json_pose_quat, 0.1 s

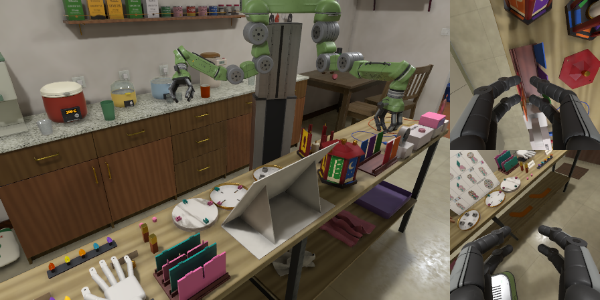R 291 -610 285, 70 -6 -71, -23 -96 -15, 45, tips 18 -30 147, 18 30 147, -18 30 147, -18 -30 147. L 619 289 202, 0 -2 -100, -96 -29 1, 14, tips 18 15 146, 18 -15 146, -18 -14 146, -18 15 146. Base. Camera 1694 -589 709, -88 12 -46, 14 99 0
{"right": {"position": [0.291, -0.610, 0.285], "rotation": [0.026, -0.914, 0.136, -0.381], "gripper": 0.045, "thumb": [0.018, -0.030, 0.147], "index": [0.018, 0.030, 0.147], "middle": [-0.018, 0.030, 0.147], "ring": [-0.018, -0.030, 0.147]}, "left": {"position": [0.619, 0.289, 0.202], "rotation": [0.008, 0.802, -0.597, 0.003], "gripper": 0.014, "thumb": [0.018, 0.015, 0.146], "index": [0.018, -0.015, 0.146], "middle": [-0.018, -0.014, 0.146], "ring": [-0.018, 0.015, 0.146]}, "base": [0.000, 0.000, 0.000]}

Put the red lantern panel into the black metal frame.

{"right": {"rotation": [0.026, -0.914, 0.136, -0.382], "thumb": [0.018, -0.031, 0.147], "index": [0.018, 0.031, 0.147], "middle": [-0.018, 0.031, 0.147], "ring": [-0.018, -0.031, 0.147]}, "left": {"position": [0.626, 0.328, 0.184], "rotation": [0.001, 0.857, -0.515, 0.001], "index": [0.018, -0.014, 0.146]}}
